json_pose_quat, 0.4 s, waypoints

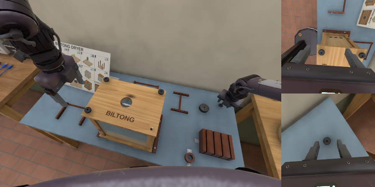R 513 -563 47, 22 -26 -94, -76 -66 0, 48. L 415 217 375, -1 0 -100, 94 -35 0, 94. Base. Head -4 54. Camera 129 -7 739, 58 -4 -81, -7 -100 0
{"right": {"position": [0.513, -0.563, 0.047], "rotation": [0.072, 0.896, -0.409, 0.157], "gripper": 0.048}, "left": {"position": [0.415, 0.217, 0.375], "rotation": [0.001, -0.820, -0.572, 0.003], "gripper": 0.094}, "base": [0.000, 0.000, 0.000], "head": [-0.068, 0.942]}

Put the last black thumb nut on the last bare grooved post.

{"right": {"position": [0.522, -0.566, 0.015], "rotation": [0.075, 0.896, -0.407, 0.157]}, "left": {"position": [0.415, 0.218, 0.375], "rotation": [0.000, -0.820, -0.572, 0.004]}}
